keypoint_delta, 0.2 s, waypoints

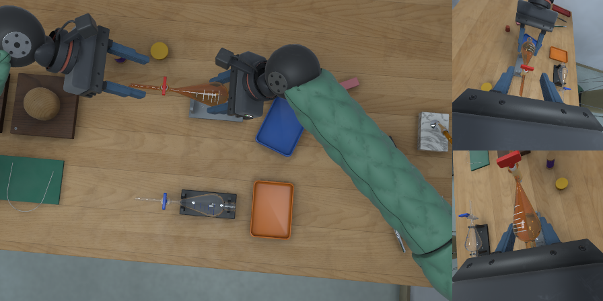R -21 834 198, -61 79 0, 8 5 100, 48. L -154 743 211, 76 64 -10, -7 -8 -99, 54. Camera 971, 0 99 11, 100 0 0

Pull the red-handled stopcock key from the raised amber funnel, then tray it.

R500493500494494507492494487 L505503498501500501500500501
